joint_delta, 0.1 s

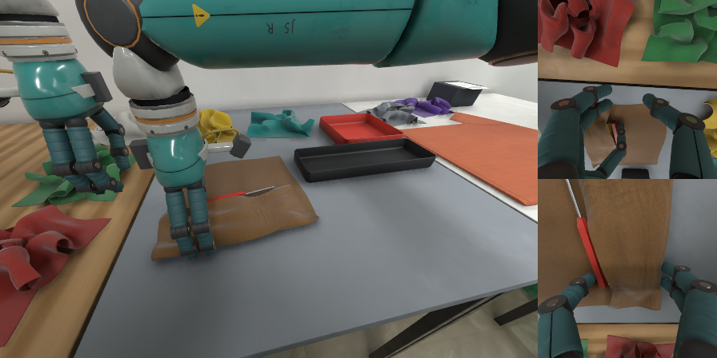R joints 76 20 -71 87 -111 88 78, 408 43 19, 0 0 -100, -100 -4 0, 91, tips 0 -54 146, 12 54 148, -12 54 148. L joints 88 54 -85 97 -90 74 61, 474 162 77, -1 0 -100, 100 0 -1, 42, tips 0 30 145, 12 -29 147, -12 -29 147. Torso joints 480. Base. Head -12 38. Camera 193 -18 247, 77 -17 -61, -21 -98 0

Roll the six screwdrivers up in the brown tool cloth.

R499500500504500501504511t500495499i500505499m500505499 L500500500500500500500501t500500500i500500500m500500500 B500500500
